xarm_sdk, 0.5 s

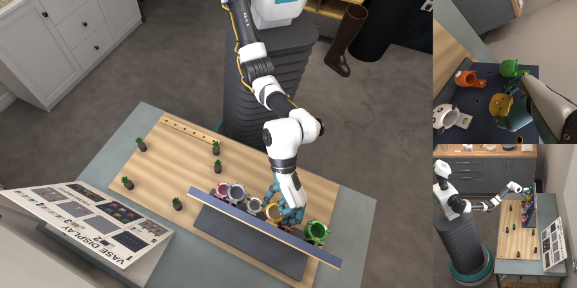R 701 -229 242, 26 -46 -85, 82 58 -6, 47, tips 16 13 124, 24 76 125, 7 75 125, -10 43 56, -22 41 51. Base. Camera 843 -423 914, -49 11 -86, 23 97 -1
arm.set_servo_cartesian([701.0, -229.1, 241.8, -176.2, 31.6, 127.2])
arm.set_gripper_position(418)
arm.move_thumb(16.0, 13.2, 124.3)
arm.move_index(24.0, 75.8, 125.2)
arm.move_middle(6.6, 75.1, 125.2)
arm.move_ring(-9.8, 43.0, 55.8)
arm.move_little(-21.8, 41.5, 50.6)
base.move(0.0, 0.0, 0.0)

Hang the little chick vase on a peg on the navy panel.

arm.set_servo_cartesian([700.8, -228.8, 240.9, -176.1, 31.7, 127.2])
arm.set_gripper_position(735)
arm.move_thumb(15.5, -6.4, 124.4)
arm.move_index(24.1, 96.8, 125.3)
arm.move_middle(6.7, 97.4, 125.3)
arm.move_ring(-9.8, 40.0, 58.8)
arm.move_little(-20.8, 39.5, 55.6)
base.move(-0.2, 0.0, 0.0)
